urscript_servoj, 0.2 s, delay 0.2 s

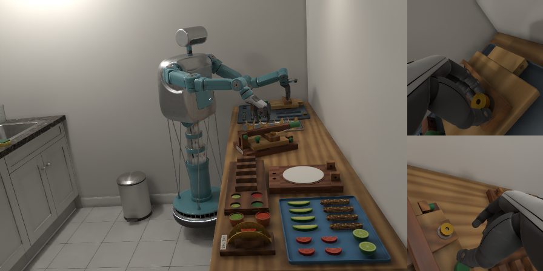R joints 89 35 -82 41 -102 52 -155, 703 -375 186, 4 16 -99, 97 -25 -1, 28, tips 14 17 124, 15 77 125, 6 43 74. L joints 53 15 1 56 -28 -106 84, 546 475 89, -1 0 -100, 24 -97 0, 23, tips 16 -25 124, 24 -63 125, 6 -63 125. Torso joints 367. Base. Camera 1432 -2074 734, -52 80 -31, 85 51 -11
servoj([1.5528, 0.6177, -1.4376, 0.7152, -1.7810, 0.9057, -2.7028]) # right
rq_move(179) # right
set_thumb([0.014, 0.017, 0.124]) # right
set_index([0.015, 0.077, 0.125]) # right
set_middle([0.006, 0.043, 0.074]) # right
servoj([0.9303, 0.2693, 0.0092, 0.9856, -0.4966, -1.8438, 1.4612]) # left
rq_move(194) # left
set_thumb([0.016, -0.025, 0.124]) # left
set_index([0.024, -0.063, 0.125]) # left
set_middle([0.006, -0.063, 0.125]) # left
set_torso([0.367])
set_base([0.000, 0.000, 0.0000])

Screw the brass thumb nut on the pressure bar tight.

servoj([1.5517, 0.6172, -1.4376, 0.7136, -1.7809, 0.9045, -2.7036]) # right
rq_move(180) # right
set_thumb([0.015, 0.017, 0.124]) # right
servoj([0.6154, 0.4491, 0.0078, 1.4743, -0.0674, -1.5776, 0.7723]) # left
rq_move(234) # left
set_thumb([0.015, -0.035, 0.123]) # left
set_index([0.023, -0.057, 0.124]) # left
set_middle([0.006, -0.058, 0.124]) # left
set_base([0.000, 0.000, 0.0001])
